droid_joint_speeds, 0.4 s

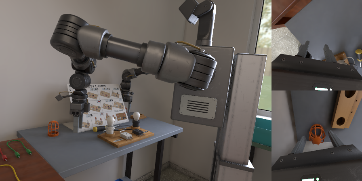R joints 96 45 -125 63 -65 17 26, 579 -519 57, 0 0 -100, -99 11 0, 76. L joints 103 19 -114 98 -69 9 8, 531 159 116, 0 0 -100, 35 -94 0, 50. Torso joints 745. Base. Camera 62 834 403, 30 -95 -12, -95 -31 9

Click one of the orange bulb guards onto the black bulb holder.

[-0.19, -0.03, 0.06, -0.12, 0.12, -0.03, -0.03, 0.31, 0.00, 0.00, 0.00, 0.00, 0.00, 0.00, 0.00, 0.54, 0.001, 0.000, 0.000, 0.000]
